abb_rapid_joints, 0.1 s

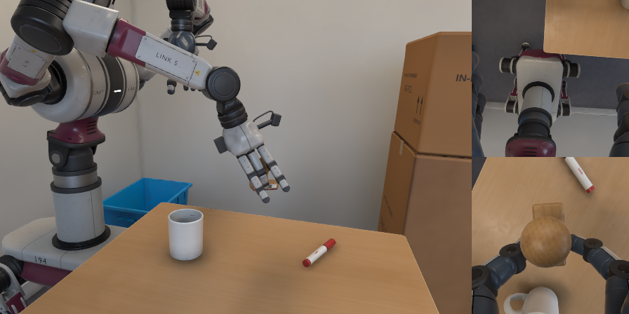R joints 132 33 44 83 -61 -43 91, 725 -222 180, 35 21 -91, 53 -85 1, 27, tips 0 -24 145, 23 100 132, 0 21 146, -23 97 134. L joints 143 10 82 92 129 88 -11, 459 -38 369, 0 0 -100, 0 -100 0, 126, tips 0 76 145, 23 -74 147, 0 -74 147, -23 -74 147. Torso joints 147. Camera 861 -934 428, -25 93 -26, 96 27 2
T_ROB_R: MoveAbsJ [132.0,33.5,44.0,82.5,-61.2,-43.1,91.3], vmax, fine, tool0;
T_ROB_R: g_MoveTo 27.4;
T_ROB_R: Set_thumb [0.0,-23.9,145.2];
T_ROB_R: Set_index [23.0,99.6,131.9];
T_ROB_R: Set_middle [0.0,21.2,146.4];
T_ROB_R: Set_ring [-23.0,97.1,134.0];
T_ROB_L: MoveAbsJ [142.6,9.6,81.9,92.3,128.8,88.3,-10.7], vmax, fine, tool0;
T_ROB_L: g_MoveTo 126.1;
T_ROB_L: Set_thumb [0.0,75.7,144.9];
T_ROB_L: Set_index [23.0,-74.1,146.5];
T_ROB_L: Set_middle [0.0,-74.1,146.5];
T_ROB_L: Set_ring [-23.0,-74.1,146.5];
Set_torso [147.3];

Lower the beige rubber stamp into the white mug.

T_ROB_R: MoveAbsJ [139.4,37.6,39.8,96.6,-67.6,-38.1,101.1], vmax, fine, tool0;
T_ROB_R: g_MoveTo 12.3;
T_ROB_R: Set_thumb [0.0,-22.0,144.8];
T_ROB_R: Set_middle [0.0,18.7,145.6];
T_ROB_R: Set_ring [-23.0,99.9,131.4];
T_ROB_L: MoveAbsJ [142.8,9.7,81.9,92.2,128.8,88.4,-10.7], vmax, fine, tool0;
Set_torso [146.1];
